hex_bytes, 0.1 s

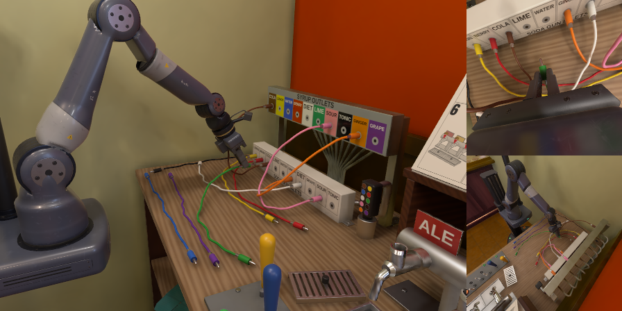R 35 368 1009, 45 87 20, 40 0 -91, 13. Base. Camera 1335, 0 32 95, 100 0 0

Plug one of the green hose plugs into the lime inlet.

8C37C18CB800800800FFF800800800
